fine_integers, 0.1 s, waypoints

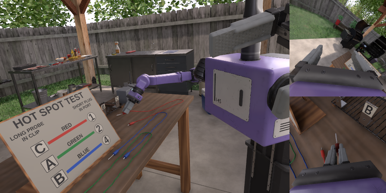R 437 -516 63, 66 17 -73, 25 -97 0, 13. L 448 429 472, 97 -12 -21, -3 -93 37, 94. Base. Camera 596 587 515, -24 -92 -32, -96 28 -9
43685,-51576,6314,-28150,-3640,-11107,1250,44828,42853,47164,22062,2952,17356,9400,0,0,0

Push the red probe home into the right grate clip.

40770,-58018,7314,-29942,3658,-11711,0,44836,42789,47184,22069,2946,17351,9400,15,0,7
